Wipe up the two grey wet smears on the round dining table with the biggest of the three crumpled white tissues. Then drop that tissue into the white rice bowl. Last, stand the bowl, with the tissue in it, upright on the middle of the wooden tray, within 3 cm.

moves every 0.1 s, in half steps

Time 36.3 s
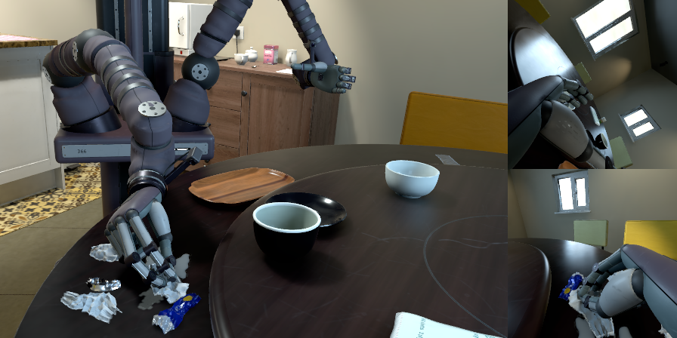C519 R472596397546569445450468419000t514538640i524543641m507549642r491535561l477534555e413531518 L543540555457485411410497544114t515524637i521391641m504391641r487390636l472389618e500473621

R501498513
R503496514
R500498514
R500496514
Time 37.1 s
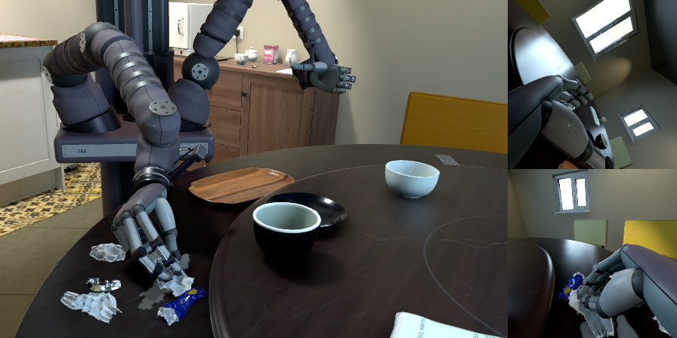C519 R474596401546569445450468419000t514538640i524543641m507549642r491535561l477534555e416528521 L543540555457485411410497544114t515524637i521391641m504391641r487390636l472389618e500473621

R500498514
R502498515
R500498514
R501498513
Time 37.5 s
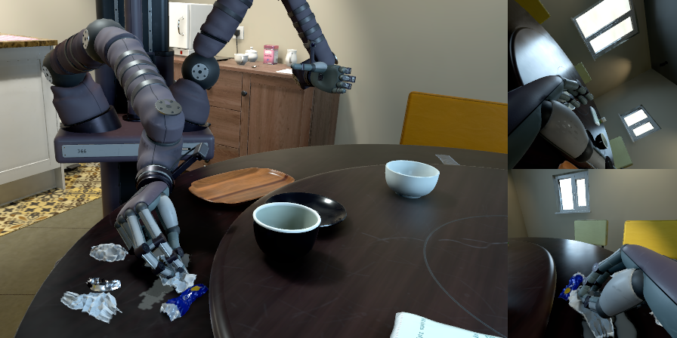C519 R474596403546569445450468419000t514538640i524543641m507549642r491535561l477534555e417526523 L543540555457485411410497544114t515524637i521391641m504391641r487390636l472389618e500473621

R501498513
R503496514
R500498514
R500498514
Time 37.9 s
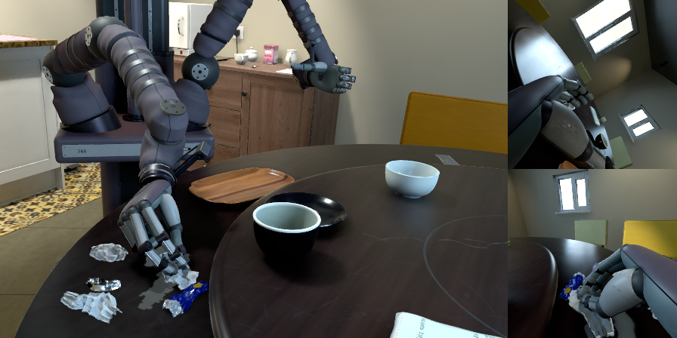C519 R475596405546569445450468419000t514538640i524543641m507549642r491535561l477534555e418524524 L543540555457485411410497544114t515524637i521391641m504391641r487390636l472389618e500473621

R499498513
R500498514
R500498514
R500498514
